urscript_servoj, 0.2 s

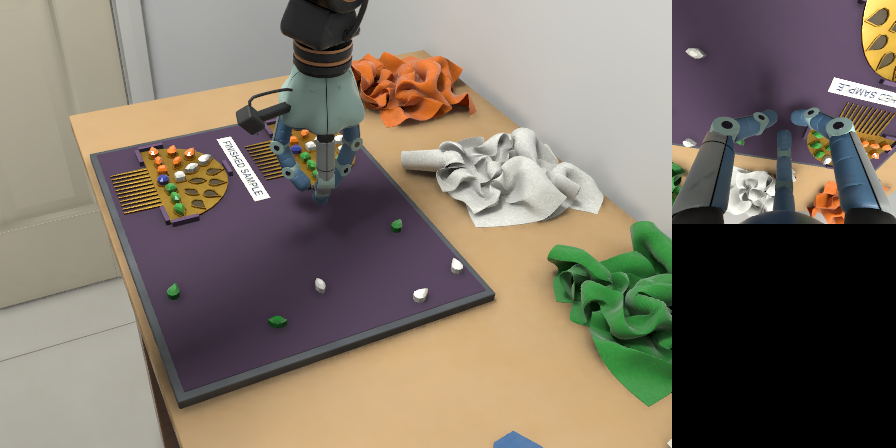R joints -19 45 73 -3 54 -52, 558 201 860, -1 1 -100, 30 96 0, 19, tips 0 -18 146, 16 9 147, -15 9 147. Torso joints 251. Base. Camera 278 -388 1335, 36 69 -63, 90 -43 3
servoj([-0.3299, 0.7864, 1.2728, -0.0532, 0.9381, -0.9132])
rq_move(220)
set_thumb([0.000, -0.018, 0.146])
set_index([0.016, 0.009, 0.147])
set_middle([-0.015, 0.009, 0.147])
set_torso([0.251])
set_base([0.000, 0.000, 0.0000])

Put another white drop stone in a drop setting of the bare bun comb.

servoj([-0.2565, 0.8218, 1.1921, -0.0480, 0.9758, -1.0256])
set_index([0.015, 0.009, 0.147])
set_base([0.000, 0.000, -0.0001])
